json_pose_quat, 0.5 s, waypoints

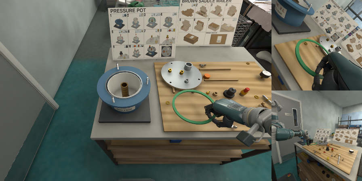R 346 -300 80, 8 3 -100, 91 40 8, 0, tips 16 36 106, 19 54 109, 7 45 63, -10 42 56, -22 42 51. Base. Head 0 52. Camera 126 -5 541, 62 0 -78, 0 -100 0
{"arm": {"position": [0.346, -0.300, 0.080], "rotation": [0.026, 0.546, 0.837, 0.032], "gripper": 0.000, "thumb": [0.016, 0.036, 0.106], "index": [0.019, 0.054, 0.109], "middle": [0.007, 0.045, 0.063], "ring": [-0.010, 0.042, 0.056], "little": [-0.022, 0.042, 0.051]}, "base": [0.000, 0.000, 0.000], "head": [0.000, 0.901]}

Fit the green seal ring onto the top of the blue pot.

{"arm": {"position": [0.357, -0.284, 0.156], "rotation": [0.024, 0.538, 0.842, 0.037], "thumb": [0.021, 0.061, 0.088], "index": [0.025, 0.030, 0.087], "ring": [-0.011, 0.042, 0.056], "little": [-0.021, 0.041, 0.051]}}
